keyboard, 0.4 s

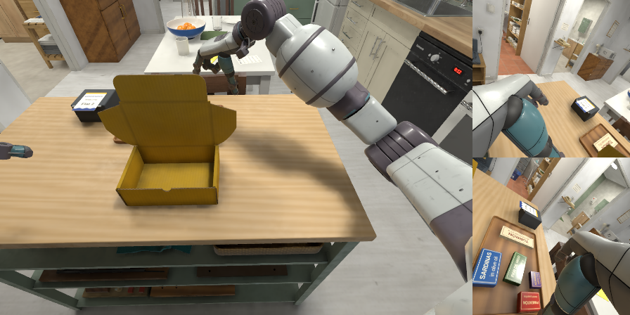R -68 351 670, -9 98 20, -88 -17 44, 85, tips 21 -14 152, 22 129 153, 9 55 93. L -435 271 293, 29 62 73, 94 -3 -34, 83, tips 21 14 152, 22 -125 154, 8 -54 93. Base. Camera 514, 0 72 69, 100 0 0

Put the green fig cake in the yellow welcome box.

R> a79 f21 s1 i2 q9 l10
